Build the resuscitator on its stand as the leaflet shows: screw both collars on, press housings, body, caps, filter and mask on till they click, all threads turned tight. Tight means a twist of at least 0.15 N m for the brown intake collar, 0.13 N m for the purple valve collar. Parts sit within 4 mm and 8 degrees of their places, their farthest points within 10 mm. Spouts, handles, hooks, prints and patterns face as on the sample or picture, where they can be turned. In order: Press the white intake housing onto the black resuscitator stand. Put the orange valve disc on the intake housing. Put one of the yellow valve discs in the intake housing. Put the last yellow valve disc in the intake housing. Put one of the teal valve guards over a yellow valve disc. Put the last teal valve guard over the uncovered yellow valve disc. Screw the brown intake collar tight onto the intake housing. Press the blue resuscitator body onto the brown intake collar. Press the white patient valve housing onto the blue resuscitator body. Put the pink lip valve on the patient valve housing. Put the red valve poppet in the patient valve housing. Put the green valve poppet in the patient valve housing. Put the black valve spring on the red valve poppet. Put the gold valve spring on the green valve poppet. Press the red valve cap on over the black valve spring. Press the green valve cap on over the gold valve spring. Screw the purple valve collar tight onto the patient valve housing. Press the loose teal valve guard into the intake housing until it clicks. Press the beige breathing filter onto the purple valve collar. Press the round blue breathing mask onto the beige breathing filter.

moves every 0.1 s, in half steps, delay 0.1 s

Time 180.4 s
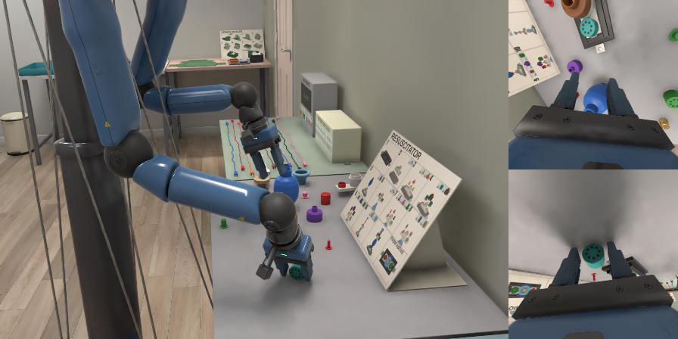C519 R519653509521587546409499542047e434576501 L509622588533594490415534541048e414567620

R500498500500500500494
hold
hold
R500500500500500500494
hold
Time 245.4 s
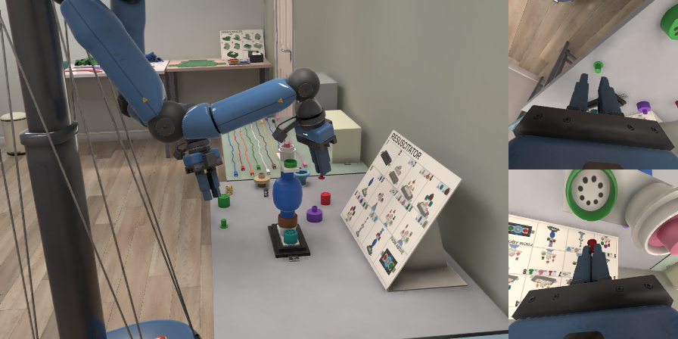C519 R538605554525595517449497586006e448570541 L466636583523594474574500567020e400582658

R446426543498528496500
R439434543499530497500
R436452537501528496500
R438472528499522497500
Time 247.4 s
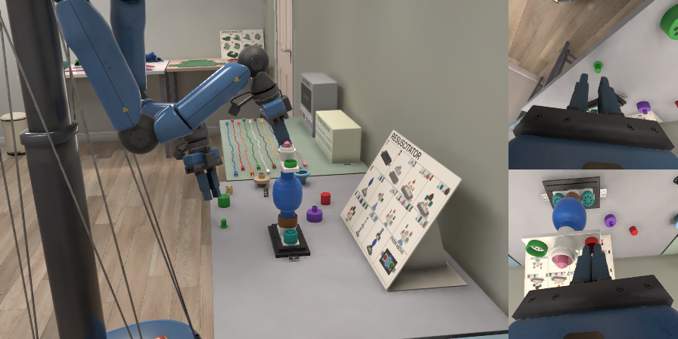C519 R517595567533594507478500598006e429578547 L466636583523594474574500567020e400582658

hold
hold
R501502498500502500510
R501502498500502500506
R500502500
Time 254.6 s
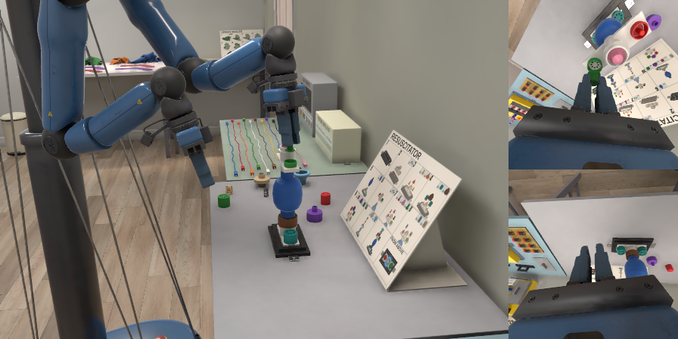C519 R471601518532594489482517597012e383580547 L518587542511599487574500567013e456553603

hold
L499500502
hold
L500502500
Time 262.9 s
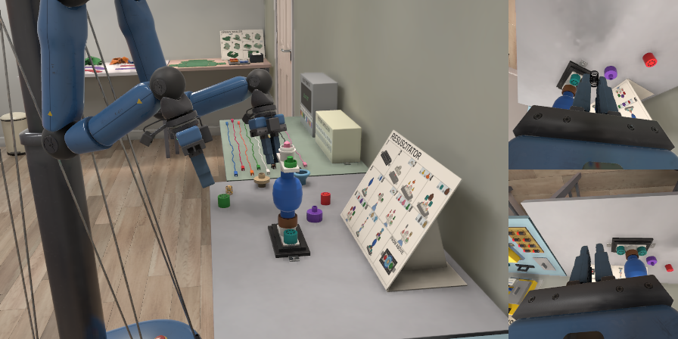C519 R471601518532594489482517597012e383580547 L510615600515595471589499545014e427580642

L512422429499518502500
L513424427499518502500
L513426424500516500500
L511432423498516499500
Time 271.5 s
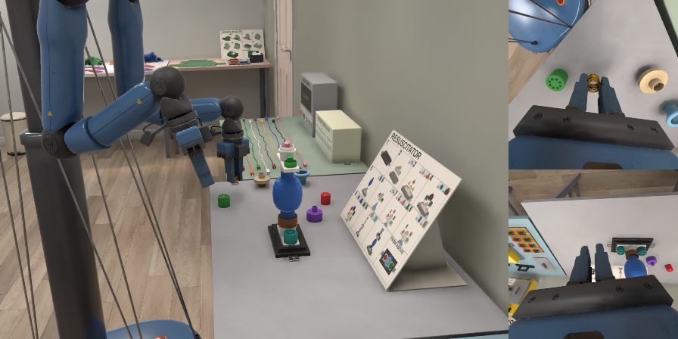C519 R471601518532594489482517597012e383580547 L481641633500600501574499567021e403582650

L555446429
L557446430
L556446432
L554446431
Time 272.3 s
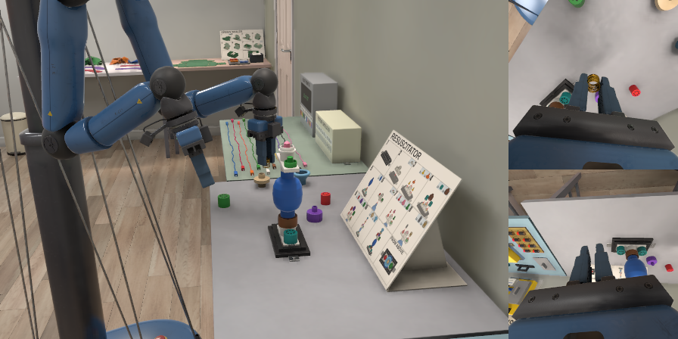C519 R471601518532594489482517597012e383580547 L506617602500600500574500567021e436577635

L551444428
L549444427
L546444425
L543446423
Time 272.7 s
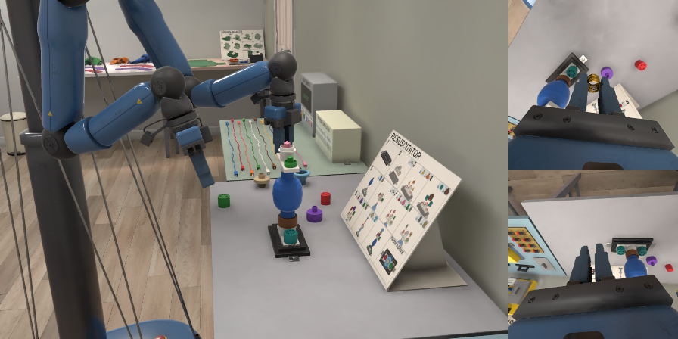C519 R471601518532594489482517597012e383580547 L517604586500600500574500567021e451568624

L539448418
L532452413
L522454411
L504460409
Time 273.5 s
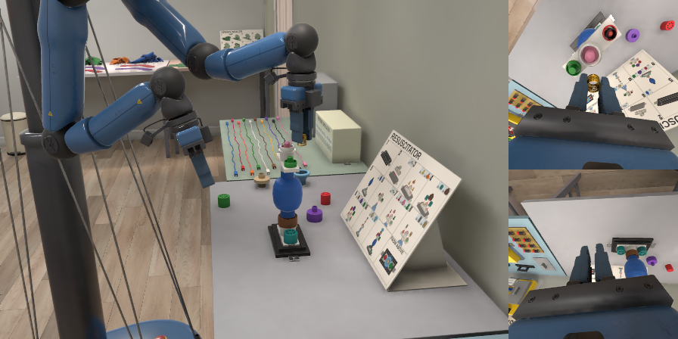C519 R471601518532594489482517597012e383580547 L524586548500600500574499567021e464543600

L476512482
L487510494
hold
L500500500
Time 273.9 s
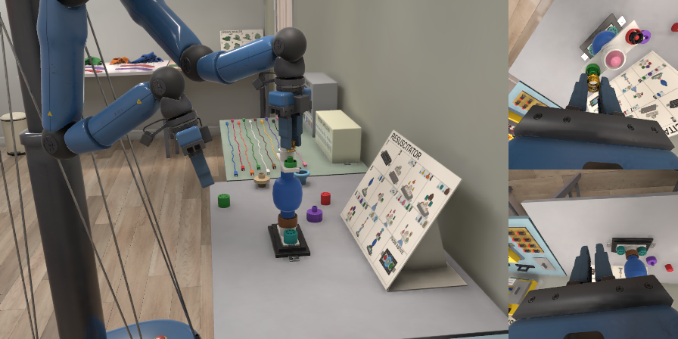C519 R471601518532594489482517597012e383580547 L518588543500600500574500567021e461545597

hold
hold
hold
L500502500
L499506502
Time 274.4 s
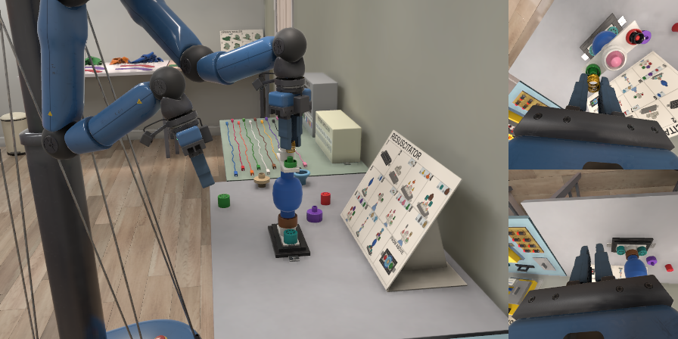C519 R471601518532594489482517597012e383580547 L518588543500600500574500567021e461545597

L499512502
L500516500
L500516500
L500516500
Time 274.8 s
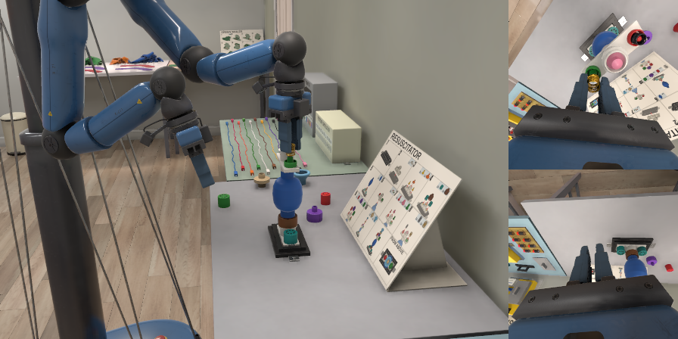C519 R471601518532594489482517597012e383580547 L518590543500600500574500567021e461545598

L500516500
L499516502
L499516502
L500516500
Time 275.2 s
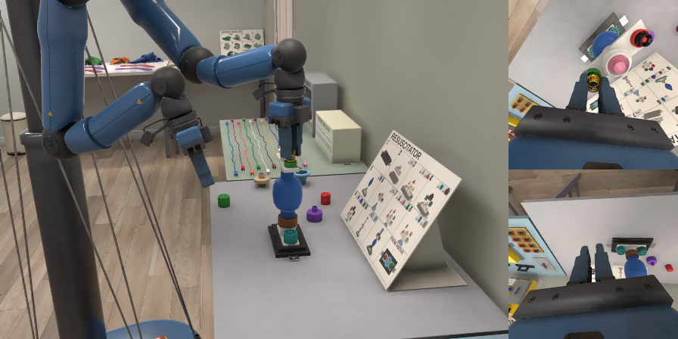C519 R471601518532594489482517597012e383580547 L518594543500600500574500567021e461546598

hold
L498502499
hold
hold
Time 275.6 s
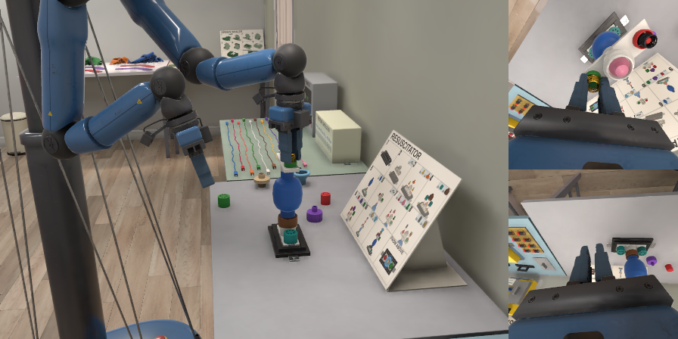C519 R471601518532594489482517597012e383580547 L518596543500600500574500567021e460546598

hold
L500500500500500500510
L500500500500500500506
hold
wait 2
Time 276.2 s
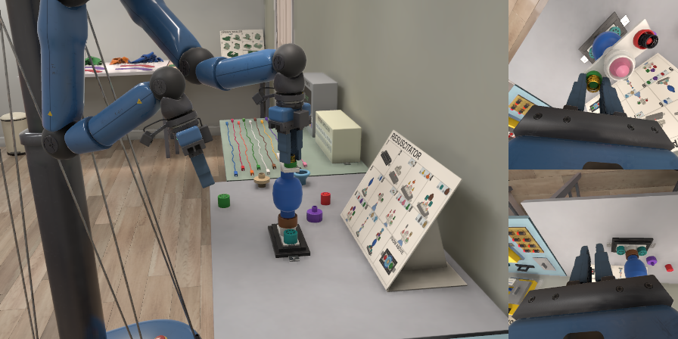C519 R471601518532594489482517597012e383580547 L518596543500600500574500567031e460546598

hold
L499498502
L499490502
L502482501
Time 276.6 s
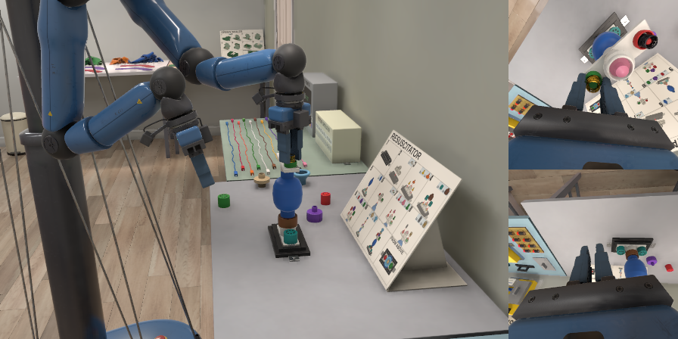C519 R471601518532594489482517597012e383580547 L518596543500600500574500567027e460547598

L504474501
L511470505498498499500
L533476520498496496500
L554490539494492494500
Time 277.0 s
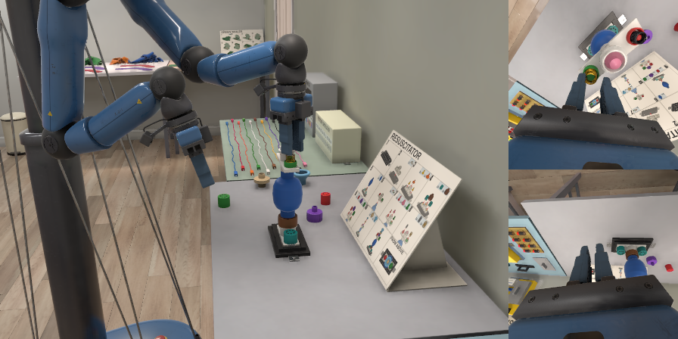C519 R471601518532594489482517597012e383580547 L520591544501600499573500568027e461546598

L563514557492490490500
L559536569492490490500
L546550575492490490500
L534556574492490490514
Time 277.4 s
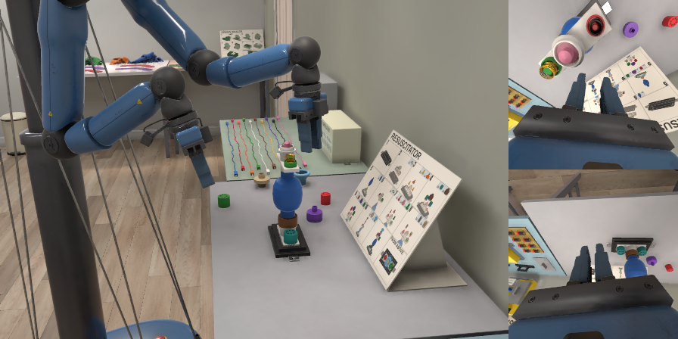C519 R471601518532594489482517597012e383580547 L533595557508600494568499573027e464549606

L526562576492492490500
L522564575494492491500
L521564577494492491500
L521562577494492491500
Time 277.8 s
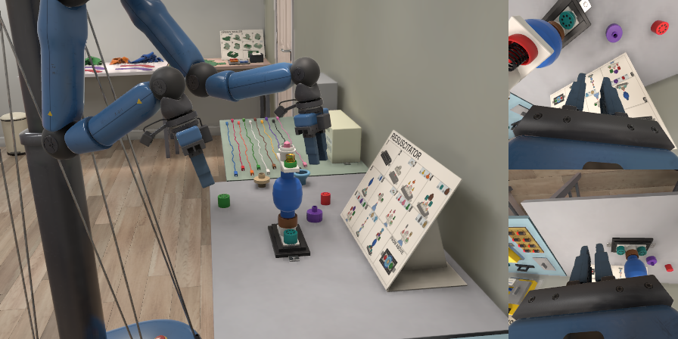C519 R471601518532594489482517597012e383580547 L539609574516598490563498578034e461559618

L521562579494494491500
L521560579493494493500
L521558579494494494500
L521558579494494494500
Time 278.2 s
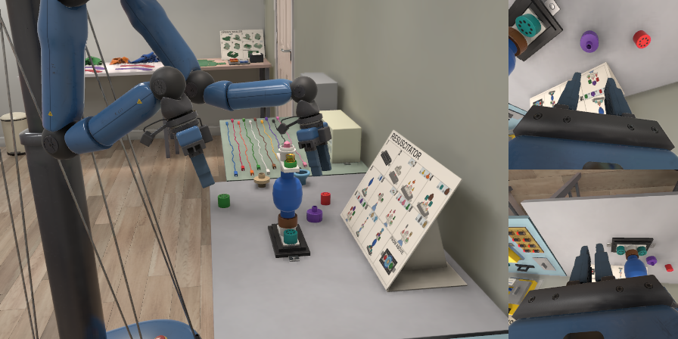C519 R471601518532594489482517597012e383580547 L543623592522597485559499581041e456566628

L521558579494494494500
L522556578494494494500
L520552567496496495500
L515546553498496496500
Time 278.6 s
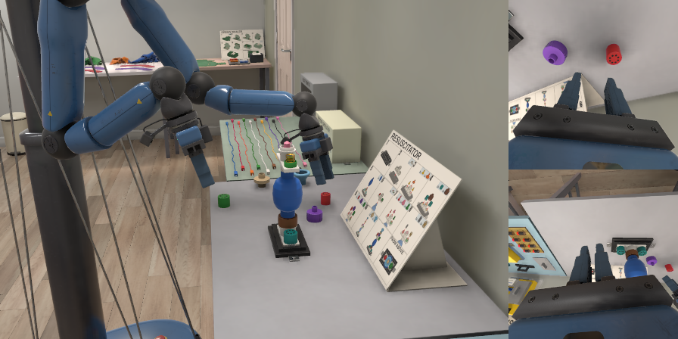C519 R471601518532594489482517597012e383580547 L548636609526595482555500583041e456568637

L510538536498498496500
L505530521499498497500
L503514509
hold
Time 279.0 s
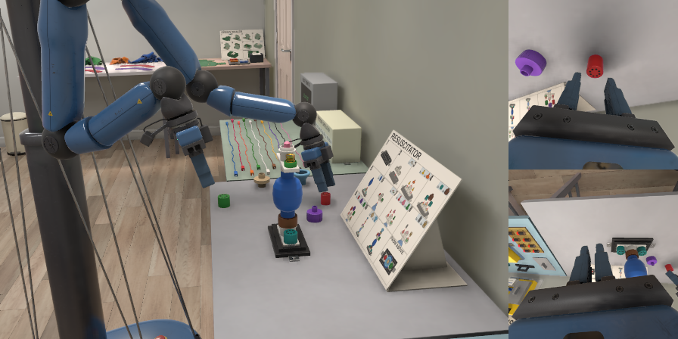C519 R471601518532594489482517597012e383580547 L550644616529594482554500584041e457567640

hold
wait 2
L500518500
L498534499
L500536500
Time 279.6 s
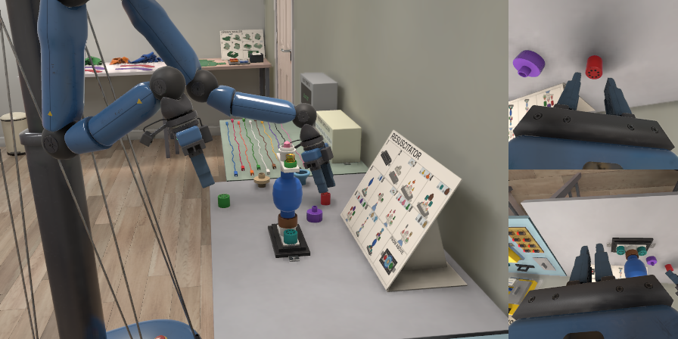C519 R471601518532594489482517597012e383580547 L550646616529594482554500584041e458567640

L500534500
L500522500
hold
L500500500
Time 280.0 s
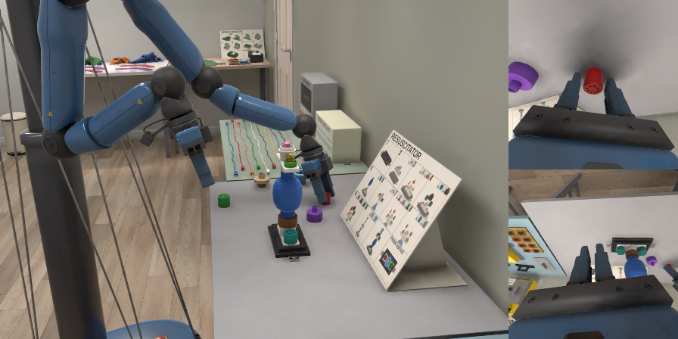C519 R471601518532594489482517597012e383580547 L550653616529594482554500584041e462564639

L498500499500500500460
L500500500500500500460
L500500500500500500460
hold
hold
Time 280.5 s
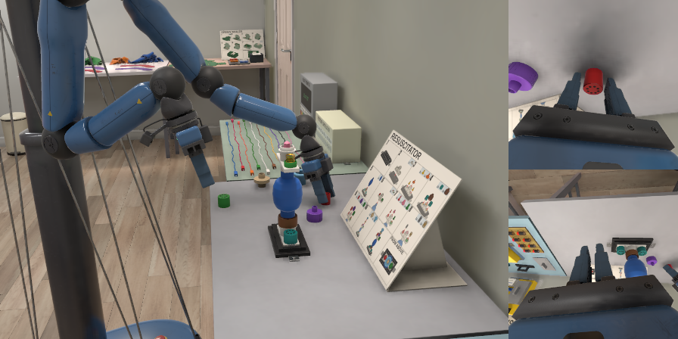C519 R471601518532594489482517597012e383580547 L550653616529594482554500584039e462564639

L497500501500500500468
hold
L500500500
hold
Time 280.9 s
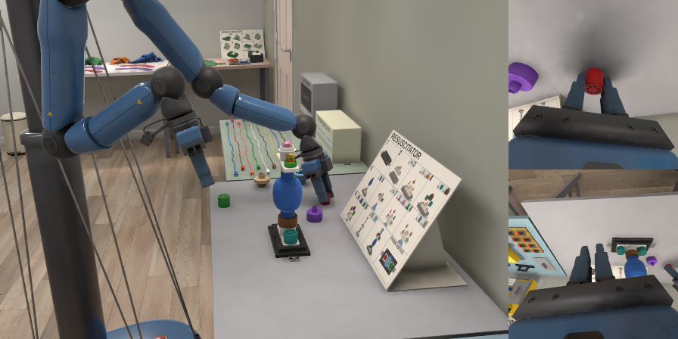C519 R471601518532594489482517597012e383580547 L550653616529594482554500584029e462564639

hold
hold
hold
L497484498500502500500
L492466490500506500500
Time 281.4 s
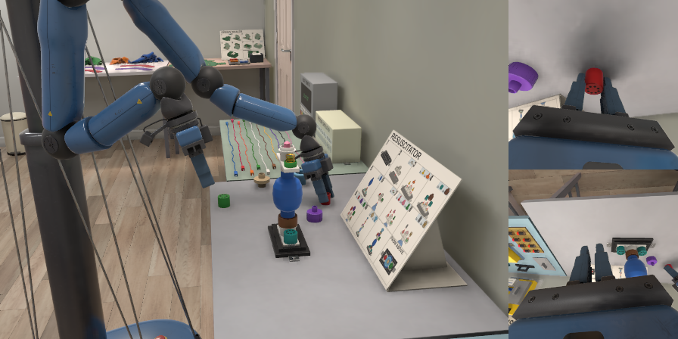C519 R471601518532594489482517597012e383580547 L550653616529594482554500584029e462564639

L484450477500510500500
L478438465502516501500
L470428455502522501500
L465422448502526501500
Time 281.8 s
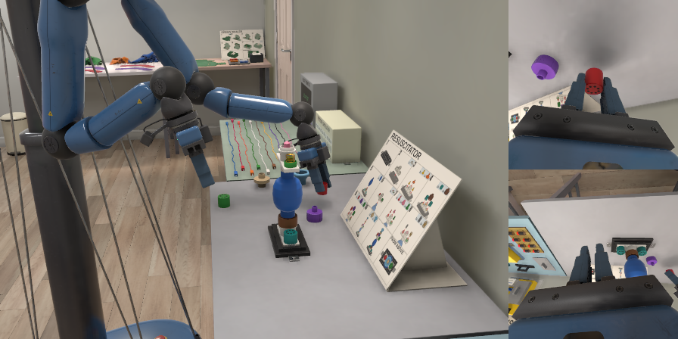C519 R471601518532594489482517597012e383580547 L546640610527594480562499578029e455569639

L462420445501528503500
L462420445501528503500
L462418445502526501500
L464418446502526501500
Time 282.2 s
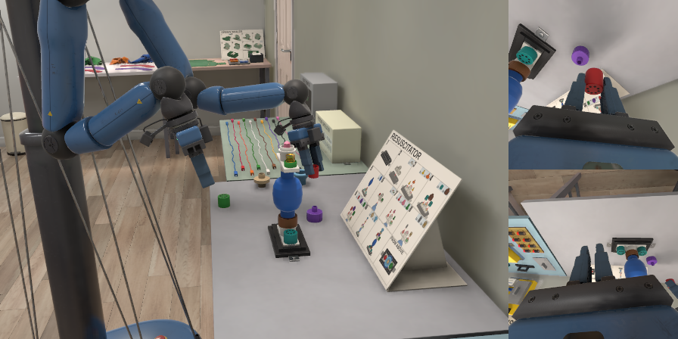C519 R471601518532594489482517597012e383580547 L538623598521595476577499564029e449572636

L464416446501526503500
L465414448499526502500
L467414449500526500500
L467416446500526500500
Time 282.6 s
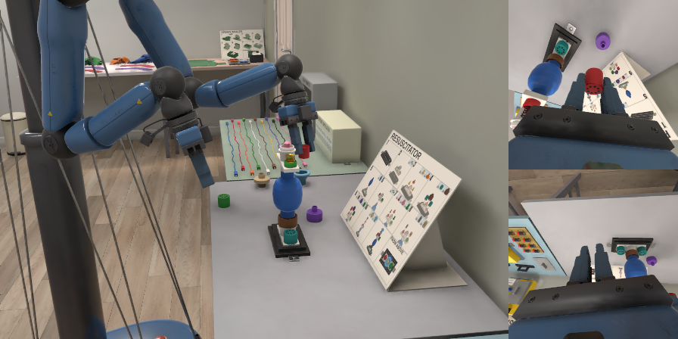C519 R471601518532594489482517597012e383580547 L530604587516595473588499548029e449571632

L463422441497526501500
L459430439497526501500
L459450439497524501500
L463470441497520501500
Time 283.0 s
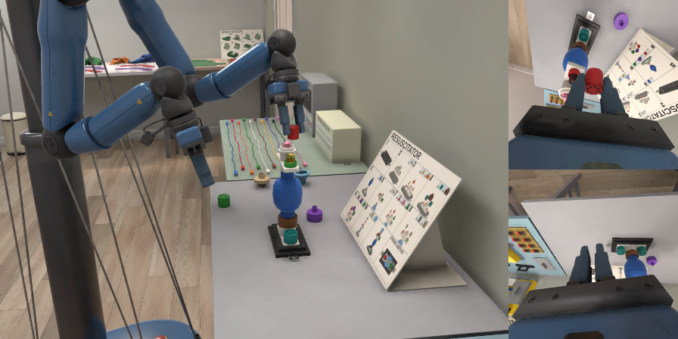C519 R471601518532594489482517597012e383580547 L521587574511594469596499530029e452568626

L473492455497514501500
L483506472497508501500
L493506488
hold
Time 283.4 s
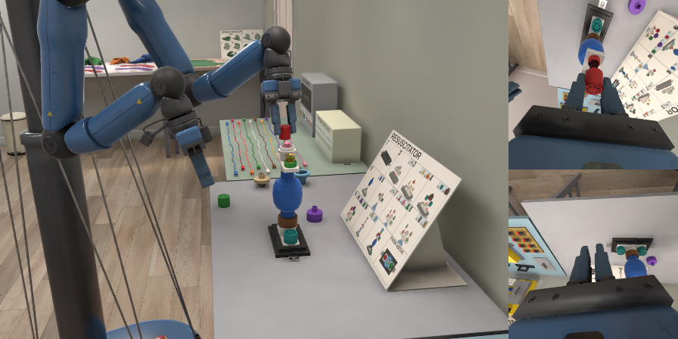C519 R471601518532594489482517597012e383580547 L516586565507594467598500521029e451567622

L500500500
hold
hold
L498502499
L498506499
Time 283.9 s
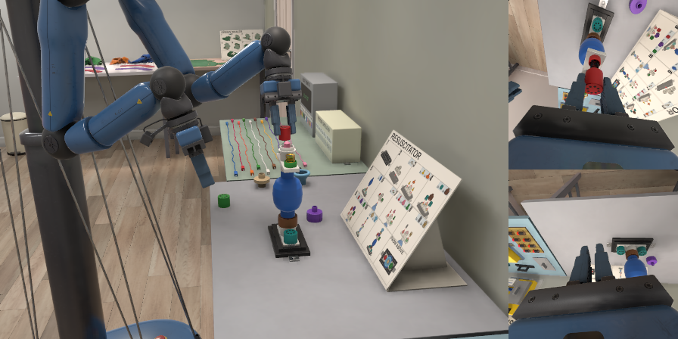C519 R471601518532594489482517597012e383580547 L516586565507594467598500521029e451567622

L499514502
L499522502
L500526500
L500526500
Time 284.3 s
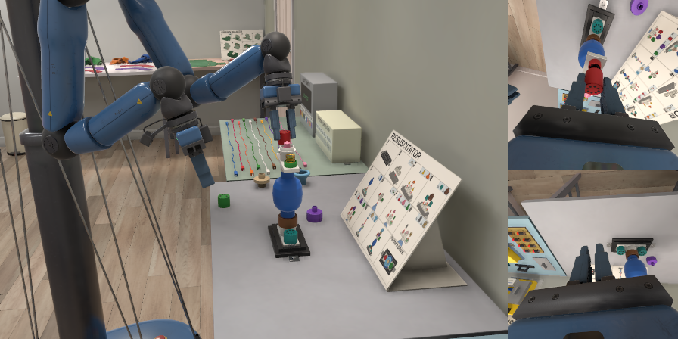C519 R471601518532594489482517597012e383580547 L516590565507594467598500521029e450568623

L500526500
L500526500
L498524499
L498524499
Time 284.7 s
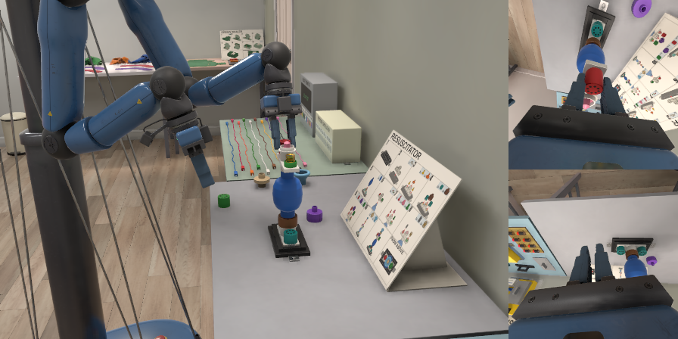C519 R471601518532594489482517597012e383580547 L516596565507594467598500521029e448569624

L499530497
L502538494
L502540494
hold
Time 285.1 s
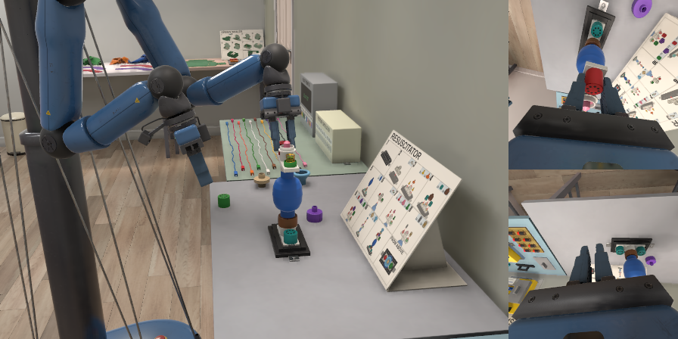C519 R470600519533594489482517597012e383580547 L516596565508594466598499521029e448569624

hold
hold
hold
L501524496
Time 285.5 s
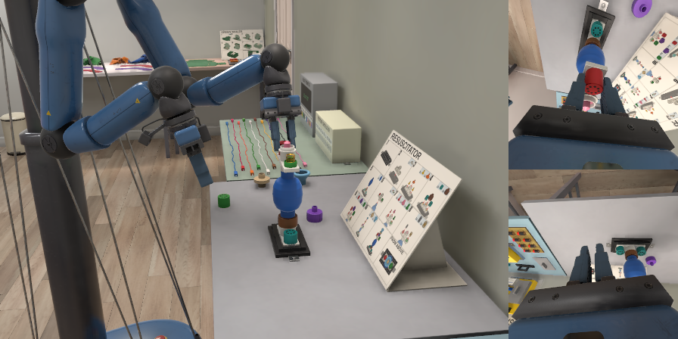C519 R470601519533594489482517597012e383580547 L516596565508594466598499521029e448569624

L499510497
L501502498
L500498500
L497496501
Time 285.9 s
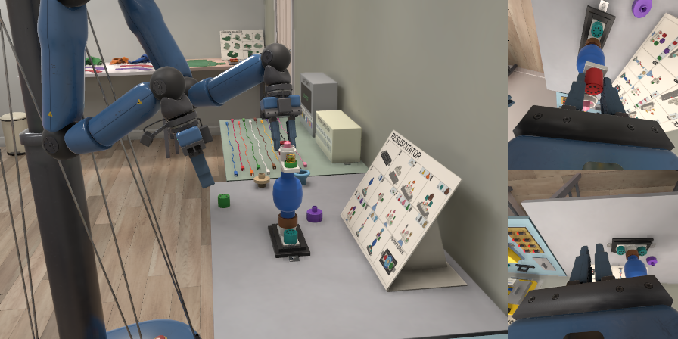C519 R471601518532594489482517597012e383580547 L516596565507594467598500521029e448570624

hold
L500496500
hold
hold
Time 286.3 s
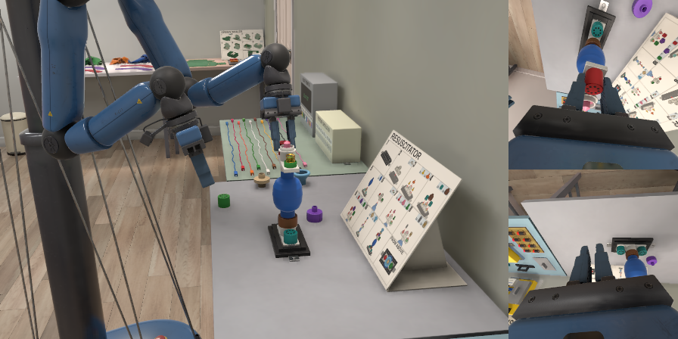C519 R471601518532594489482517597012e384580547 L516596565508594466598500521029e448570624

hold
L499496502500500500510
L499496502500500500506
hold
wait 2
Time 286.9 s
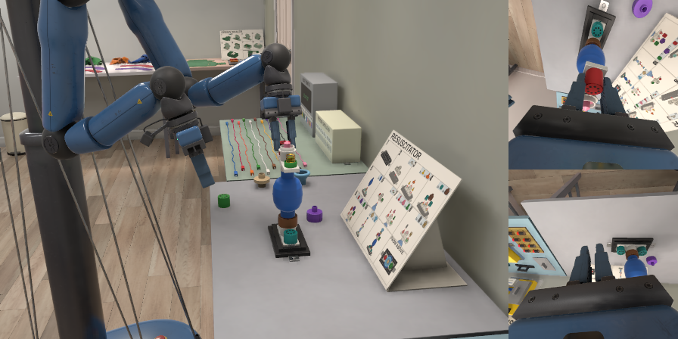C519 R471601518532594489482517597012e383580547 L516596565507594466598500521030e448569624

hold
L500494500
L500480500
L499470502502498501500
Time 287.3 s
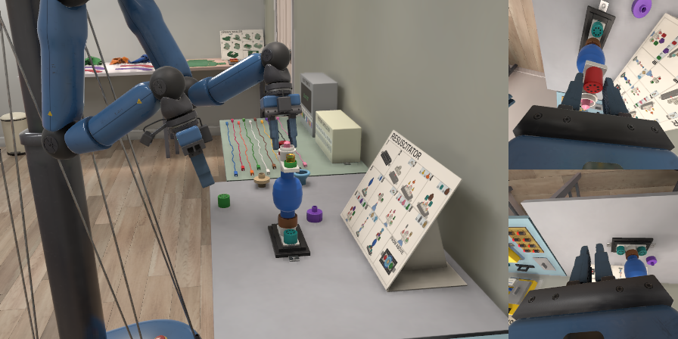C519 R471601518532594489482517597012e383580547 L516595565507594466598500521035e448569624

L498466503
L492476516501492503500
L484496538503482507500
L476516554505476511500
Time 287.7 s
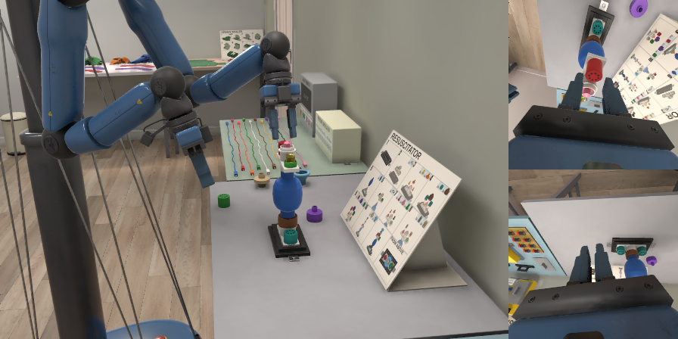C519 R471601518532594489482517597012e383580547 L515589566507594467597501524035e449568623

L470530559507470512500
L465540559508468510500
L461548554508468510500
L459552547507468512514
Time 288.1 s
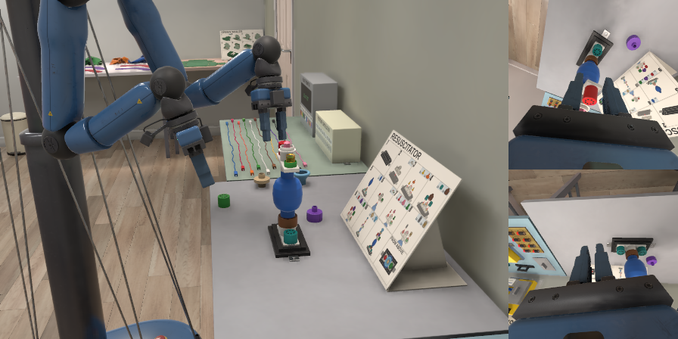C519 R471601518532594489482517597012e383580547 L509595579507596473589506545035e442574629

L457556546507466512500
L455558545508466510500
L456558543507468507500
L456558543507468507500
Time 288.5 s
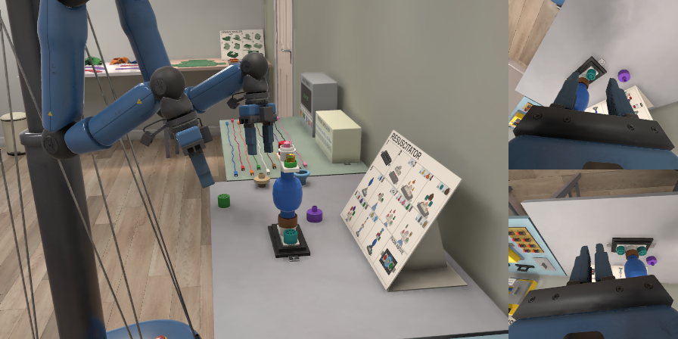C519 R471601518532594489482517597012e383580547 L499607589505598480574510567049e431579636

L455558545509466508500
L456558543509466508500
L456556543507466507500
L458556544508466506500
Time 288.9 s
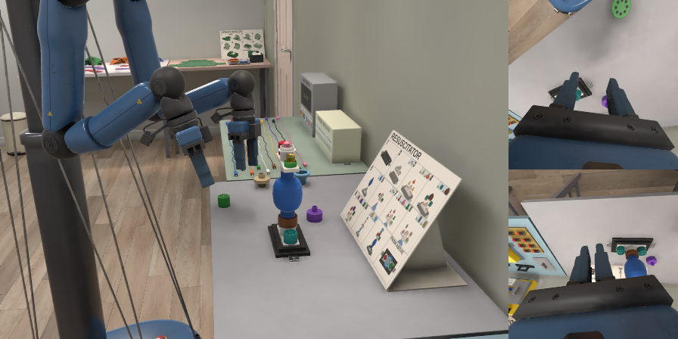C519 R471601518532594489482517597012e383580547 L489620599503599487554510584049e419582643

L458556544508468506500
L458554544508468506500
L459552542509466504500
L461548539508468503500
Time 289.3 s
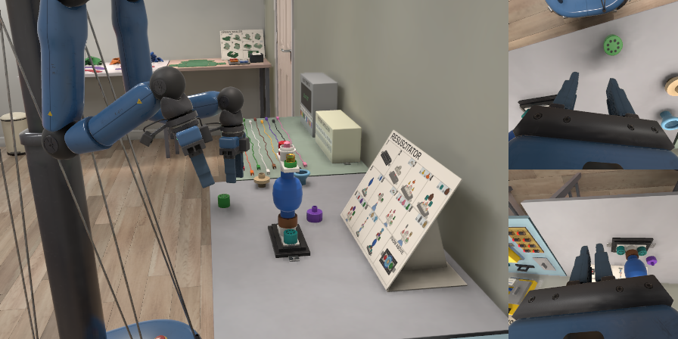C519 R471601518532594489482517597012e383580547 L480633609501600493530506595049e408582648

L466542535506472502500
L475536526506478502500
L483530518504486501500
L489520509502492501500
